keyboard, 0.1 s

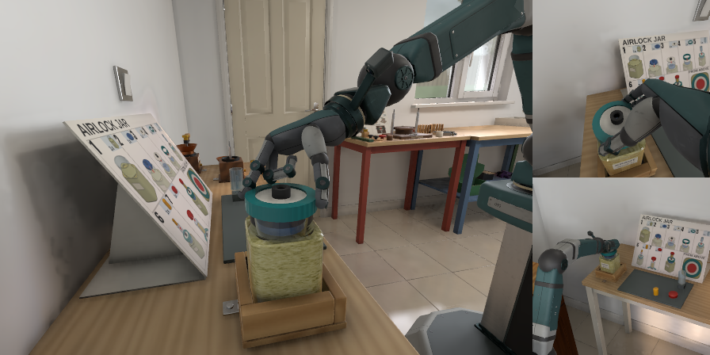R 13 110 299, -27 72 -64, -92 0 39, 63, tips 14 -7 124, 15 98 126, 7 45 63. Camera 267, -1 28 96, 100 4 0

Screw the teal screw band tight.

> r1 i1 q1 z3 thumb 0 -2 0 index 0 2 -1
